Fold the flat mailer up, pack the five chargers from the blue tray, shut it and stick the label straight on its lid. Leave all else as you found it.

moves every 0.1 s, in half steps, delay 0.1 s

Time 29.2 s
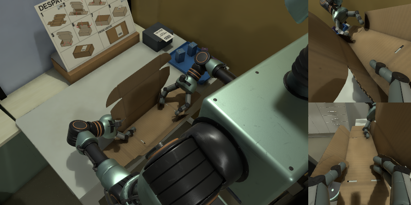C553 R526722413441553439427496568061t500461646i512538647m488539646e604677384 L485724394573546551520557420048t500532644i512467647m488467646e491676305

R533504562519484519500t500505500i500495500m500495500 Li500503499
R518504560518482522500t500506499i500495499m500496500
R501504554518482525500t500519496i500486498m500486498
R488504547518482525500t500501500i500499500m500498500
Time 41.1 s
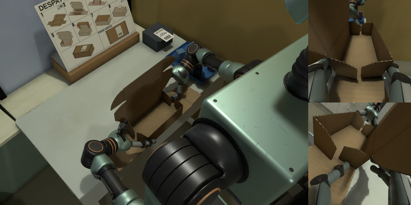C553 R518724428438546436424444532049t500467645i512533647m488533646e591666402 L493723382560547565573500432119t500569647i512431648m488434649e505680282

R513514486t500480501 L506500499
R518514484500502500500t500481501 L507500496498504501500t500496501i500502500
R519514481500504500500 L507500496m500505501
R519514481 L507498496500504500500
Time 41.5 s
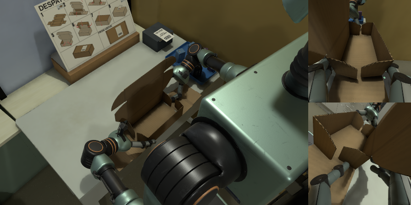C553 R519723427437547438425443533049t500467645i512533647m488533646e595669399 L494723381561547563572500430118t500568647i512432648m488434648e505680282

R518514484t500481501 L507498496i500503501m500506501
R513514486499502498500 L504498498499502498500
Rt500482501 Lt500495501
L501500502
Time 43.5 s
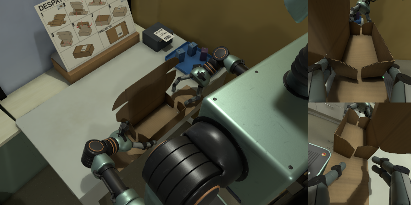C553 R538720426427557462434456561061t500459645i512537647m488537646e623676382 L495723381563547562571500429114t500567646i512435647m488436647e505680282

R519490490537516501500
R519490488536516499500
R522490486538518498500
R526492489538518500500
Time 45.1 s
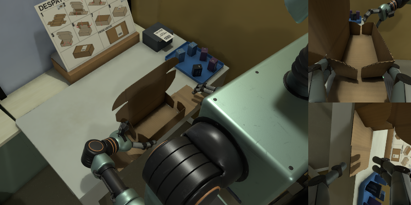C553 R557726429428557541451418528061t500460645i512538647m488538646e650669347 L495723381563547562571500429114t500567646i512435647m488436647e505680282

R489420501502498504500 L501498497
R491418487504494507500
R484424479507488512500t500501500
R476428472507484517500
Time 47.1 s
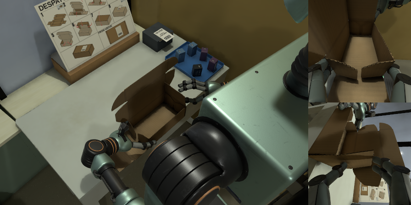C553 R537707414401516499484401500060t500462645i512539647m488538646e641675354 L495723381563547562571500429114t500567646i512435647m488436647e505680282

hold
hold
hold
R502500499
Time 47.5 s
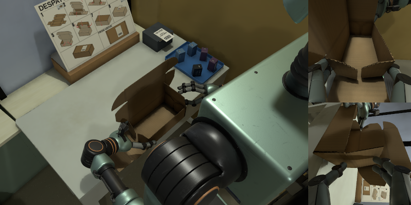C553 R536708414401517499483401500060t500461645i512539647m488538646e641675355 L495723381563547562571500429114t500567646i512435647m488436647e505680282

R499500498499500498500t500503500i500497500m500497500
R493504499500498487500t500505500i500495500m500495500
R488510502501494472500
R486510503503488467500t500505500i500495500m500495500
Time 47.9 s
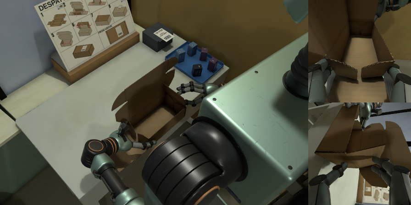C553 R535710415404526497474403499053t500465645i512536647m488534646e639675355 L495723381563547562571499429114t500567646i512435647m488436647e505680282

R487510505503482467500t500501500i500499500m500499500
R488510504503478467500t500505499i500496499m500497499
R488508504504476469500t500508498i500493499m500494499
R489506501505476470500
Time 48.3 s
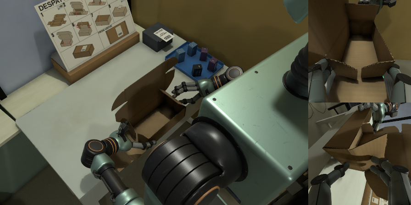C553 R533712415412545487455411493048t500468645i512534646m488532646e635677360 L495723381563547562571500429114t500567646i512435647m488436647e505680282

R488504499507474471500t500506499i500493499m500495500
R488504499509474470500t500495501i500499500m500502501
R487504500509476470500t500494502i500500501
R488506499510474472500m500504501
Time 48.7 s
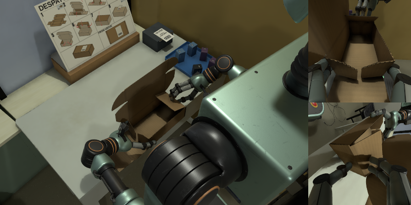C553 R531714415428565474439424478042t500471645i512531646m488529646e621680368 L495723381563547562571500429114t500567646i512435647m488436647e505680282

R489504497511472474500
R491504496512472476500
R491506496513472477500
R493508495514470479500
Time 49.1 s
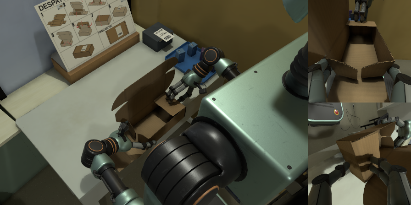C553 R529716415447578468433438459046t500468646i512531647m488531647e607680370 L495723381563547562571500429114t500567646i512435647m488436647e505680282

R493508495516472478500
R495510494516472478500
R495510494517474480500
R498508496510482485500
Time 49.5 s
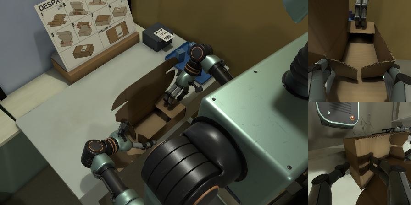C553 R528718414463587467435451442046t500468646i512531647m488531647e597679370 L495723381563547562570500429115t500567646i512435647m488436647e505680282

R499502498
hold
hold
R503502501504500498500t500503500i500499500
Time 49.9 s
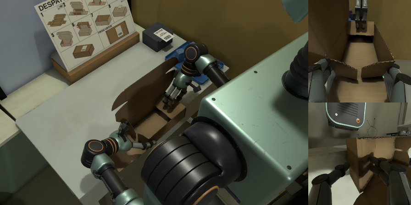C553 R528718414469590468436456437046t500468646i512531647m488531647e592678369 L495723381563547562570500429115t500567646i512435647m488436647e505680282

R505504502505500497500t500506499i500495499m500495499
R506504503
R506504503t500505499i500494499m500494499
R507502505t500504499i500494499
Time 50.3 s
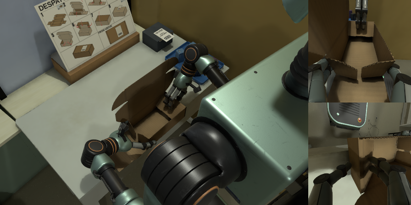C553 R528719415470591470436458436038t500474645i512530647m488529646e592678369 L495723381563547562570500429115t500567646i512435647m488436647e505680282

R506502503i500494499m500495499
R506502503t500503499i500494499m500495499
R506502503t500503499i500494499m500494499
R506500503t500504500i500493499
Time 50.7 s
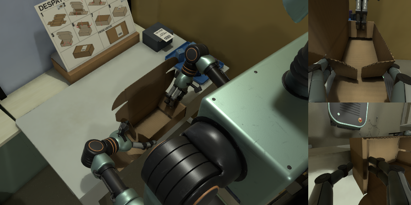C553 R529720415470591470436458436032t500477644i512526646m488526646e594678369 L495723381563547562570500429115t500567646i512435647m488436647e505680282

R505500504t500504499m500494499
R505500504t500505499i500493498m500493499
R505500504t500506499i500492498m500493499
R505500502t500506499i500492498m500493499
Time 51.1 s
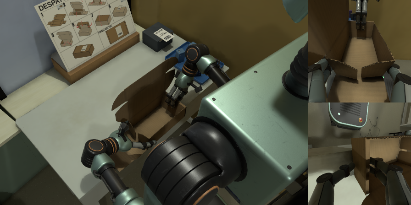C553 R530721416470591470436458436022t500483643i512522646m488522646e594679370 L495723381563547562571499429115t500567646i512435647m488436647e505680282

R505500502t500506499i500492499m500493499
Rt500506498i500491498m500492498
R504502503499500503500t500506498i500490498m500491498
R504502503491500509500t500506498i500489497m500490497
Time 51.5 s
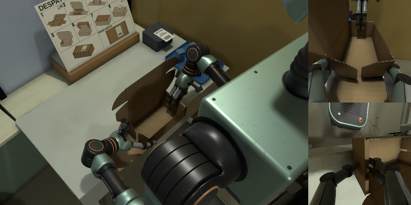C553 R530721416469590470436457436013t500488642i512519646m488519645e595679370 L495723381563547562571500429115t500567646i512435647m488436647e506680282

R506502503483500516500t500506498i500489497m500489497
R507502505479500520500t500507498i500488497m500489497
R507500505480500522500i500487496m500488497
R506500503486500516500t500507497i500486495m500486495
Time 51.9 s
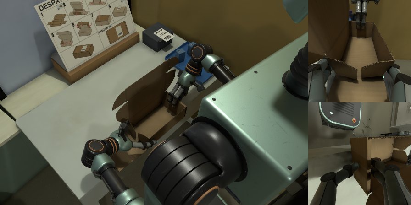C553 R531721417459581459443442442012t500490642i512519647m488519647e602678377 L495723381563547562571500429115t500567646i512435647m488436647e506680282

Rt500507497i500484494m500485494
Rt500508497m500484494
Ri500483493
R503496501502500499500t500507497i500487495m500487495
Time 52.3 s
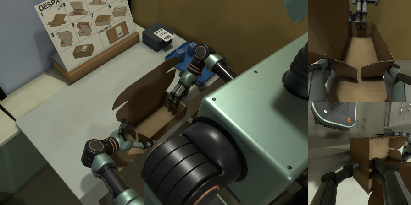C553 R531721417456579457444439444012t500490641i512519647m488519647e603678378 L495723381563547562571500429115t500567646i512435647m488436647e506680282

R497492495506500495500t500502499i500496499m500496499
R493486490510500488500t500499500i500501500m500501500
R492486489513500486500t500498500i500503500m500503500
R493490490515500485500t500497500i500504500m500504500
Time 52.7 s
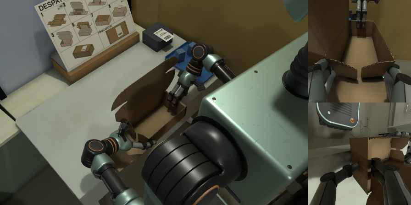C553 R530720416462585463440447440015t500488642i512520647m488520647e599679374 L495723380563547562571500429115t500567646i512434647m488436647e505680282

R495494491515500485500t500497500i500505500m500505500
R497494495513500486500t500495501
R498498496509500491500t500496501
R499502498t500493503i500499500m500499500
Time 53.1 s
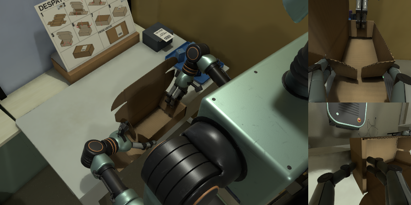C553 R529719415470590470436457436025t500482643i512525647m488524647e594679370 L495723381563547562570499429115t500567646i512434647m488436647e505680282

R502504499t500501501i500494499m500494499
R505504502t500510498i500488497m500488497
R506502503t500522490i500480493m500481493
R506502503t500529484i500474489m500475490
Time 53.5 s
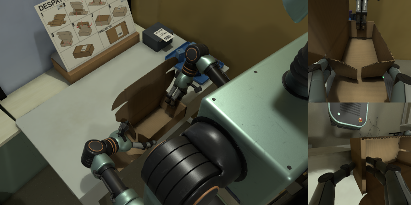C553 R530720416470591471436458436013t500487643i512517645m488516645e594679369 L495723381563547562570500429115t500567646i512434647m488436647e505680282

R504500503t500523486i500480491m500481491
R504500503t500524487i500478491m500479491
R504500503m500478491
R505500502i500478490
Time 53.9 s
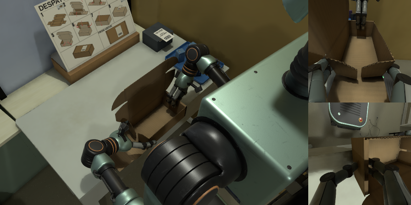C553 R530721416470591471436458436010t500489642i512516645m488516644e594679370 L495723381563547562570500429115t500567646i512434647m488436647e505680282

R506500503
R506502503499500503500
R506502503493500508500
R507502505487500514500
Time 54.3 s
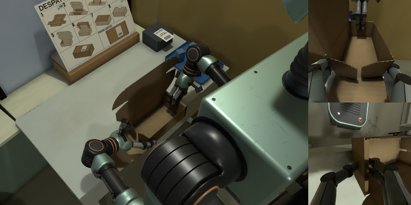C553 R530721416468589469437455437010t500489642i512516645m488516645e596679371 L495723381563547562571500429115t500567646i512435647m488436647e506680282

R507502505482500516500
R507500505482500518500
R506500503489500513500t500522488i500476489m500476489
hold
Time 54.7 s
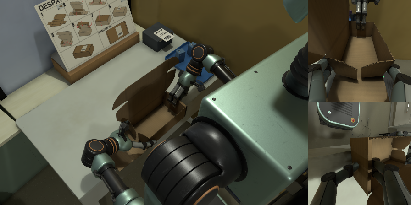C553 R531721417459582460443442442009t500491641i512517646m488517646e602679376 L495723381563547562571500429115t500567646i512435647m488436647e506680282

hold
Rt500520489i500475488m500475488
Rt500517492i500479491m500479491
R503494501t500511495i500483493m500484493
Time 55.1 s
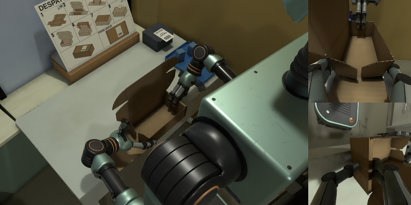C553 R531721417458581459443442442009t500491641i512517646m488517646e602679376 L495723381563547562571500429115t500567646i512435647m488436647e506680282

R502492499t500507498i500487495m500487495
Rt500504499i500489496m500490496
Rt500503499i500491496
Rt500502499i500493497m500493497
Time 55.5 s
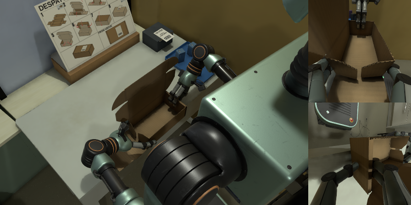C553 R530721417458581459443442442009t500489643i512515646m488515645e602679376 L495723381563547562571500429115t500567646i512435647m488436647e505680282

R503496501
Rt500501500i500494498m500494498
Ri500495498m500495498
R503496501496500502500
R504496503490502507500t500501500
R505494504486502512500
R504494503491500509500i500495498m500495498
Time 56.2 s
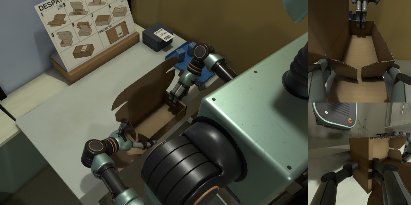C553 R531720417456578456444438445010t500489643i512515646m488516646e604678379 L495723381563547562571500429115t500567646i512434647m488436647e505680282

R504496503t500502501i500493498m500493498
R503498501499500503500
Rt500502500
R502496499
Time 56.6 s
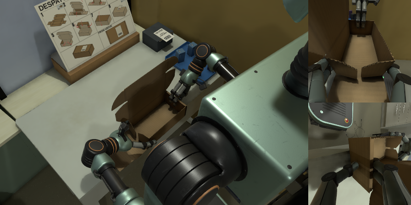C553 R531720417453576454446435447009t500489644i512515646m488515646e604678379 L495723381563547562571500429115t500567646i512435647m488436647e505680282

hold
R502498499502500499500t500505498i500490496m500490496 Lt500491501i500504500m500512502
R502502499508500494500t500513494i500484493m500484493
R503506501513498486500t500516493i500482492m500482492 Lt500494501i500502500m500508501
R503508501517498484500t500517492i500481491m500481491 Lt500499501i500500501m500502501
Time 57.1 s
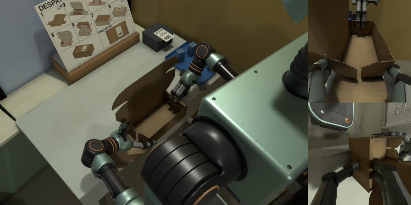C553 R531721417456579457444438445007t500490643i512514646m488514646e603678377 L495723381563547562571500429114t500566645i512435647m488436647e505680282

R503512501518500484500t500515493 Lt500502500i500498500m500499500
R503518501518500482500 Lt500503500i500497500m500498500
R503524501516500483500i500481492m500481492 Li500498500
Rt500511495 Li500499500
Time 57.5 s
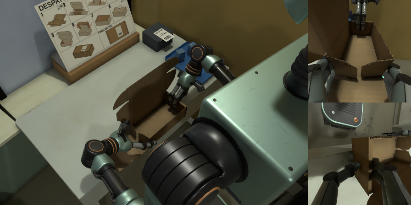C553 R531722417466588467438452438003t500494641i512514646m488514645e597679373 L495723380563547562571500429119t500569645i512433647m488433647e505680282

Rt500513493i500482493m500483493
hold
hold
hold
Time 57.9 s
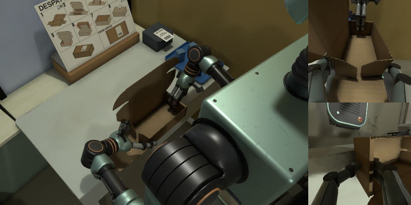C553 R531723417468589469437455437002t500496640i512515646m488515646e597679372 L495723380563547562570500429120t500570645i512432647m488433647e505680282

Lm500499500
L502496499
hold
hold
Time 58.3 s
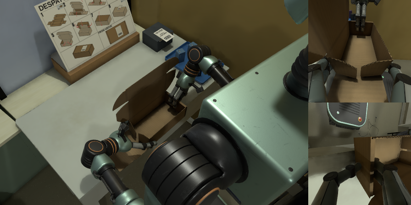C553 R531723417468589469437455437002t500496639i512515646m488515646e597679372 L495722380563547562571500429121t500570645i512432647m488432647e505680282

hold
R498502496t500507497i500487496m500488496 Lt500494500i500505500m500505500
R496492493t500502499i500497499m500497499
R495492494t500499500i500501500m500501500 L501498502m500505500
R497494495t500499500i500503500m500503500 Lt500499501i500500501m500501501
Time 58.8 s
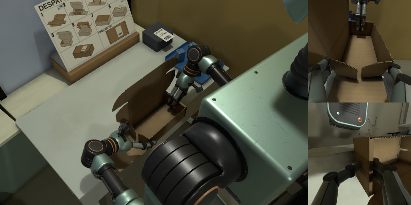C553 R530722417469590469437456437005t500494640i512516647m488516646e596679372 L495722381563547562570499429115t500567645i512435646m488435646e505680282

Rt500498500i500504500m500504500 Lt500496502i500503501m500503501
Rt500494501i500505500m500505500 Lt500492503i500506502m500506502
Rt500486503i500506500m500506500
Rt500482504 Lt500492501i500507501m500507501
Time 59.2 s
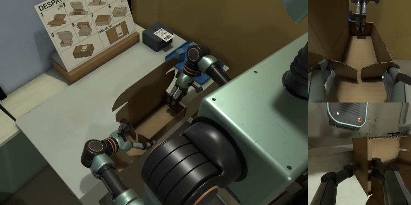C553 R530722417468590469437456437013t500490641i512520647m488520646e596679371 L495722380563547562570500429114t500566646i512435647m488435647e505680282

Lt500492501
Rt500493502
Rt500499501i500501500
R502494499t500497501i500505500m500504501
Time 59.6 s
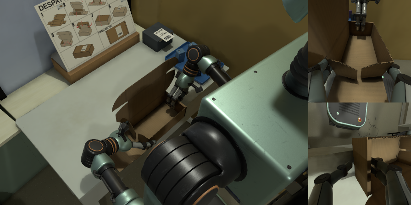C553 R530722417468590469437456437032t500474645i512523647m488524646e596679371 L495722381563547562570500429114t500566645i512435647m488435646e505680282

R501472497496500505500m500504500
R501448497491500509500
R504436500488498511500t500498500m500502500
R512440505487498514500t500496500i500503500m500504500
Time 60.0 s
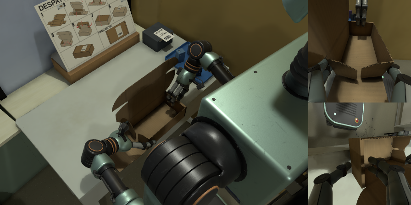C553 R530714416464586464439449439039t500472646i512528647m488527646e597678374 L495722380563547562570500429114t500566645i512435647m488435646e505680282

R537466523481500519500i500503500
R560496541475500525500
R564520541470500529500
R550532526471500531500
